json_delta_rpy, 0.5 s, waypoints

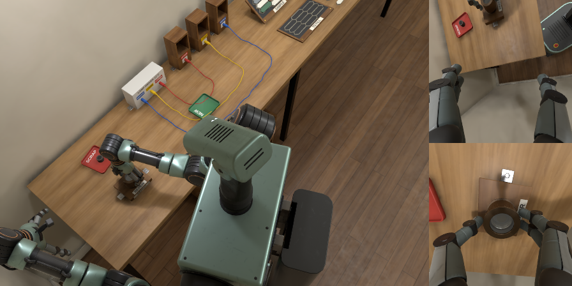R 545 -216 58, -1 0 -100, -98 17 1, 61, tips 0 -39 145, 12 39 146, -12 39 146. L 615 99 252, 3 -43 -90, -77 57 -30, 126, tips 0 75 145, 12 -74 147, -12 -74 147. Base. Camera -25 295 1368, 19 -49 -85, -96 -28 -5

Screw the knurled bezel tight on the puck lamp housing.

{"right": {"position": {"x": -1.1, "y": 0.0, "z": -0.2}, "rotation": {"roll": 0.0, "pitch": 0.0, "yaw": -6.1}, "grip": 0.29, "thumb": {"thumb_x": 0.0, "thumb_y": 17.3, "thumb_z": -2.8}, "index": {"index_x": 0.0, "index_y": -13.5, "index_z": -1.8}, "middle": {"middle_x": 0.0, "middle_y": -13.4, "middle_z": -1.8}}, "left": {"position": {"x": 0.1, "y": -0.1, "z": 0.0}, "rotation": {"roll": 0.0, "pitch": -0.1, "yaw": 0.0}}}
